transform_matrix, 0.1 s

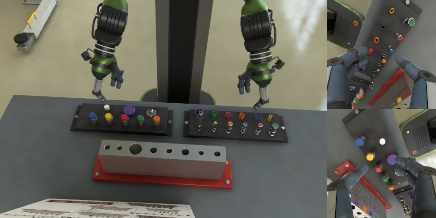R 436 -231 148, 0 0 -100, -91 41 0, 55, tips 0 -36 146, 12 35 147, -12 35 147. L 435 228 148, -1 0 -100, 91 41 0, 54, tips 0 36 145, 12 -35 147, -12 -35 147. Base. Camera 1093 -9 861, -64 -4 -77, -7 100 0
right matrix: -0.409 -0.913 0.003 0.436 -0.913 0.409 0.001 -0.231 -0.002 -0.002 -1.000 0.148; gripper: 0.055; thumb: 0.000 -0.036 0.146; index: 0.012 0.035 0.147; middle: -0.012 0.035 0.147
left matrix: -0.405 0.914 -0.005 0.435 0.914 0.405 0.001 0.228 0.003 -0.004 -1.000 0.148; gripper: 0.054; thumb: 0.000 0.036 0.145; index: 0.012 -0.035 0.147; middle: -0.012 -0.035 0.147
base: 0.000 0.000 0.000

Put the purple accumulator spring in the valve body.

right matrix: -0.409 -0.913 0.004 0.437 -0.913 0.409 0.001 -0.231 -0.002 -0.003 -1.000 0.118; thumb: 0.000 -0.037 0.146; index: 0.012 0.036 0.147; middle: -0.012 0.036 0.147
left matrix: -0.406 0.914 -0.004 0.436 0.914 0.406 0.001 0.228 0.002 -0.003 -1.000 0.120; gripper: 0.055; thumb: 0.000 0.037 0.145; index: 0.012 -0.036 0.147; middle: -0.012 -0.036 0.147
